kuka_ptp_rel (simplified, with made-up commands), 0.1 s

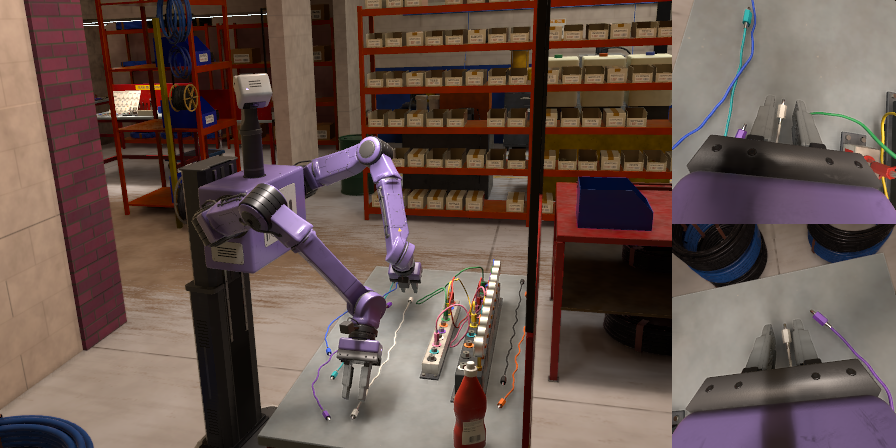R joints 119 29 17 89 -73 -72 -25, 549 -443 53, 9 -64 -76, -99 -14 0, 27. L joints 117 2 31 95 -40 -90 11, 460 201 53, -9 63 -77, 99 14 0, 27. Torso joints 676. Base. Camera 1113 -1666 859, -42 86 -29, 91 42 -5

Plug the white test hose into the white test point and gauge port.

R: PTP_REL {A1 -1.11, A2 -0.34, A3 -0.06, A4 -0.64, A5 -0.43, A6 0.70, A7 0.27}
L: PTP_REL {A1 -1.09, A2 -0.74, A3 -0.40, A4 -0.75, A5 -0.49, A6 0.25, A7 -0.10}
